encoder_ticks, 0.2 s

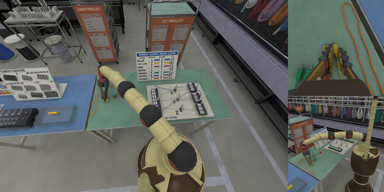R joints -26 77 7 28 26 91 -134, 652 443 28, -51 23 -83, 41 91 0, 12. Torso joints 277. Base. Head -13 57. Camera 49 182 894, 52 -12 -84, -22 -98 1
1749,2928,2122,2366,2343,3082,518,12,277,0,0,2048,1905,2699

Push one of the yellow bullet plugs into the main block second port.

1749,2903,2128,2381,2343,3085,520,0,277,0,0,2048,1905,2699
